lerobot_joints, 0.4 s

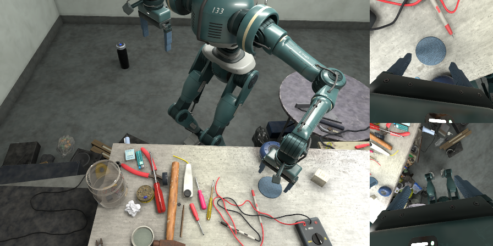R joints 129 4 -98 73 -51 97 -111, 414 40 1177, 0 0 -100, 0 -100 0, 110. L joints -10 80 5 84 81 -84 -6, 356 589 847, 1 0 -100, 2 -100 0, 96. Torso joints 365. Camera 898 690 1699, -44 -46 -77, -73 69 1
{"right_j1.pos": 129.1, "right_j2.pos": 4.0, "right_j3.pos": -97.5, "right_j4.pos": 72.9, "right_j5.pos": -51.4, "right_j6.pos": 97.4, "right_j7.pos": -111.2, "right_grip.pos": 100, "left_j1.pos": -9.8, "left_j2.pos": 80.1, "left_j3.pos": 5.5, "left_j4.pos": 84.0, "left_j5.pos": 80.9, "left_j6.pos": -84.2, "left_j7.pos": -5.6, "left_grip.pos": 87, "t1.pos": 365.3}

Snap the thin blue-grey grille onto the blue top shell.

{"right_j1.pos": 129.1, "right_j2.pos": 4.0, "right_j3.pos": -97.5, "right_j4.pos": 72.8, "right_j5.pos": -51.4, "right_j6.pos": 97.4, "right_j7.pos": -111.2, "right_grip.pos": 100, "left_j1.pos": -1.0, "left_j2.pos": 76.7, "left_j3.pos": -4.2, "left_j4.pos": 80.1, "left_j5.pos": 78.0, "left_j6.pos": -82.1, "left_j7.pos": -7.5, "left_grip.pos": 87, "t1.pos": 364.9}
